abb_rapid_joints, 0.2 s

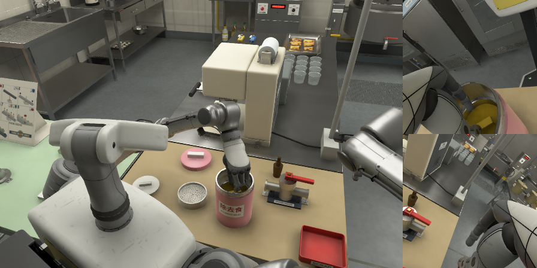R joints 121 96 -107 131 85 -56 52, 564 -329 301, 0 0 -100, 98 18 1, 11, tips 15 32 135, 16 70 136, 7 47 80, -11 44 71. L joints 62 33 -40 117 105 -89 -34, 470 -16 150, -1 -3 -100, 59 81 -3, 14, tips 15 -29 134, 17 -72 135, 7 -47 78, -11 -44 71. Torso joints 684. Base. Camera -130 -356 854, 64 49 -59, 59 -81 -4
T_ROB_R: MoveAbsJ [121.2,96.4,-107.5,131.0,84.7,-56.3,51.9], vmax, fine, tool0;
T_ROB_R: g_MoveTo 10.6;
T_ROB_R: Set_thumb [15.4,31.5,134.8];
T_ROB_R: Set_index [16.2,69.6,135.7];
T_ROB_R: Set_middle [6.7,47.0,80.2];
T_ROB_R: Set_ring [-10.7,43.6,71.3];
T_ROB_L: MoveAbsJ [62.4,33.0,-39.9,117.4,104.6,-88.7,-34.2], vmax, fine, tool0;
T_ROB_L: g_MoveTo 14.0;
T_ROB_L: Set_thumb [15.1,-29.2,134.0];
T_ROB_L: Set_index [16.7,-72.1,135.2];
T_ROB_L: Set_middle [7.0,-46.7,78.3];
T_ROB_L: Set_ring [-10.9,-43.6,70.9];
Set_torso [683.6];
Set_base [0.0,0.0,0.0];

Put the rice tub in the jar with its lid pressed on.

T_ROB_R: g_MoveTo 10.7;
T_ROB_R: Set_thumb [15.2,30.9,134.5];
T_ROB_R: Set_index [16.1,70.1,134.9];
T_ROB_R: Set_middle [6.6,47.0,80.3];
T_ROB_R: Set_ring [-10.7,43.6,71.5];
T_ROB_L: MoveAbsJ [65.9,33.5,-37.5,116.8,108.5,-90.1,-31.9], vmax, fine, tool0;
T_ROB_L: g_MoveTo 13.7;
T_ROB_L: Set_thumb [15.0,-29.0,133.8];
T_ROB_L: Set_middle [7.0,-47.0,79.8];
T_ROB_L: Set_ring [-10.9,-43.5,70.4];
Set_base [0.0,0.3,0.0];
